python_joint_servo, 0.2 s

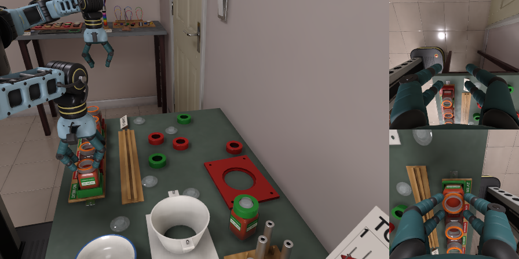R joints 112 78 -117 137 89 -83 -122, 337 -257 101, 0 0 -100, -100 0 0, 35, tips 19 -26 131, 19 25 132, -19 25 132, -19 -26 132. L joints 93 74 -79 127 -81 101 52, 374 268 191, 0 0 -100, 100 -2 0, 42, tips 19 29 131, 19 -30 131, -19 -29 131, -19 29 131. Torso joints 654. Base. Camera 452 -888 538, 23 83 -51, 97 -25 2
right.servo_j([1.952, 1.358, -2.043, 2.391, 1.549, -1.444, -2.122])
right.gripper.move(0.035)
right.move_thumb(0.019, -0.026, 0.131)
right.move_index(0.019, 0.025, 0.132)
right.move_middle(-0.019, 0.025, 0.132)
right.move_ring(-0.019, -0.026, 0.132)
left.servo_j([1.616, 1.288, -1.374, 2.212, -1.420, 1.755, 0.914])
left.gripper.move(0.042)
left.move_thumb(0.019, 0.029, 0.131)
left.move_index(0.019, -0.030, 0.131)
left.move_middle(-0.019, -0.029, 0.131)
left.move_ring(-0.019, 0.029, 0.131)
torso.move(0.654)
base.move(0.000, 0.000, 0.000)

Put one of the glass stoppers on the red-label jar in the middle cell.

right.servo_j([1.983, 1.346, -2.005, 2.358, 1.609, -1.485, -2.129])
right.gripper.move(0.043)
right.move_thumb(0.019, -0.029, 0.131)
right.move_index(0.019, 0.030, 0.131)
right.move_middle(-0.019, 0.030, 0.131)
right.move_ring(-0.019, -0.030, 0.132)
left.move_index(0.019, -0.029, 0.131)
left.move_middle(-0.019, -0.030, 0.131)
